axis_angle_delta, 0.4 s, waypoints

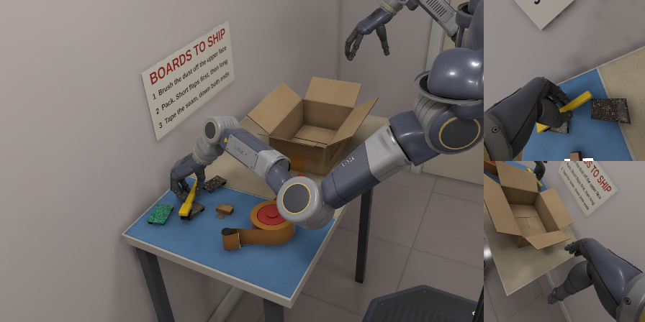R 402 -395 216, 0 0 -100, 82 57 0, 96, tips 15 -12 123, 21 106 124, 4 106 125, -13 107 122, -28 104 102. L 678 235 35, -1 0 -100, -96 -28 0, 11, tips 16 -32 125, 21 -59 126, 4 -59 125, -12 -58 121, -28 -55 109. Base. Camera 15 971 788, 46 -69 -57, -86 -50 -9

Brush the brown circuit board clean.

right position: 0.0 -0.1 0.0
left position: 1.6 -4.0 0.0; rotation: 0.73 -0.63 -0.26 0.2; gripper: 0.0; thumb: 0.1 -1.4 -0.4; index: -0.1 1.0 -0.3; middle: 0.0 0.2 -0.1; ring: 0.0 0.2 -0.1; little: 0.0 0.0 0.0
base: 0.0 0.0 0.0
